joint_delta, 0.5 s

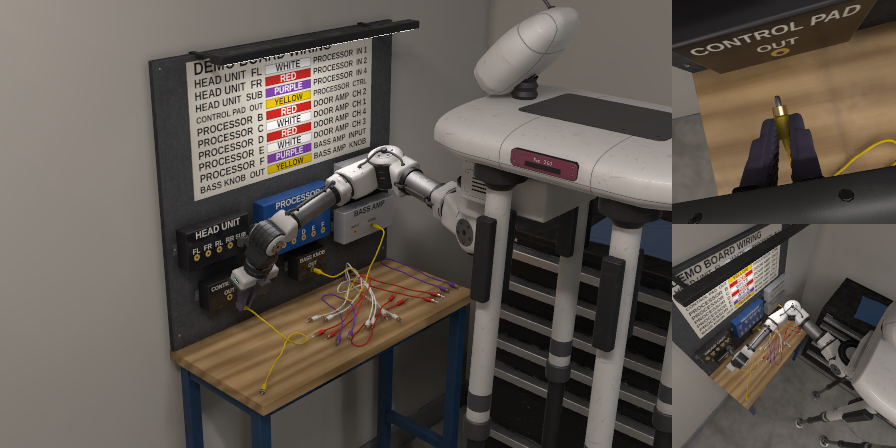R joints 17 97 -105 106 67 -73 94, 741 269 123, 42 1 -91, 0 -100 0, 11. Torso joints 671. Camera -781 1483 1117, 65 -66 -38, -71 -71 0

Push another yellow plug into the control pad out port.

R509494504468506511459489
